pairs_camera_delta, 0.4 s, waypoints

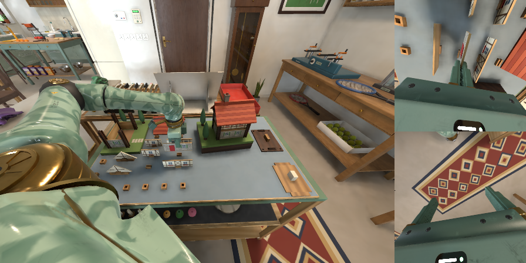R 477 402 -6, 1 74 67, 35 -63 69, 110. L -88 58 601, 1 74 67, -3 -67 74, 3. Base. Head 39 42. Camera 539, 0 -74 -67

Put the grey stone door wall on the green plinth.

R: position x=+0 y=+0 z=+0 | L: position x=-19 y=-31 z=-18 rotation rx=+0.1 ry=-4.7 rz=-4.2 grip=-3 | base forward=+0 left=+0 turn_left=+0.0
